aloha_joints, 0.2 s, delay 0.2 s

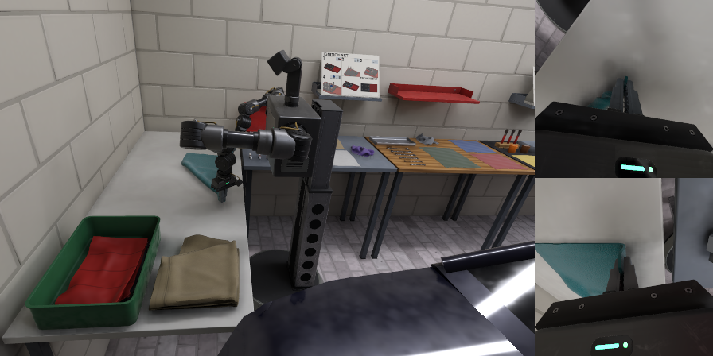R joints 98 104 -120 137 -54 -21 28, 292 -474 843, 34 11 -93, -94 9 -33, 3. L joints 96 3 -118 129 -63 -17 159, 346 64 831, 6 -7 -100, 79 61 1, 4. Torso joints 707. Base. Camera 346 1347 1626, -14 -87 -46, -99 12 7
[1.677, 0.061, -2.054, 2.250, -1.098, -0.292, 2.769, 0.04, 1.715, 1.814, -2.089, 2.386, -0.950, -0.363, 0.489, 0.03, 0.707, 0.000, 0.000, 0.000]

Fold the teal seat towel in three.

[1.677, 0.062, -2.053, 2.250, -1.097, -0.289, 2.768, 0.03, 1.725, 1.608, -1.995, 2.278, -1.068, -0.245, 0.567, 0.00, 0.707, 0.000, 0.000, 0.001]
